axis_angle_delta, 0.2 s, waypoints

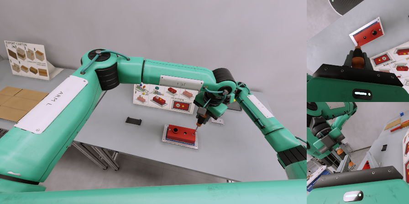R 533 -285 223, -35 94 2, 86 33 -39, 55. L 433 -236 217, 0 0 -100, 82 58 0, 29. Base. Head -2 49. Camera 133 -6 683, 66 -3 -75, -4 -100 0

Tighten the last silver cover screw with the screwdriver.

right position: 0.0 0.0 0.0
left position: -0.1 0.0 -0.2; rotation: 0.51 0.29 -0.81 0.5; gripper: 0.0
base: 0.0 0.0 0.0
head: -0.1 0.0
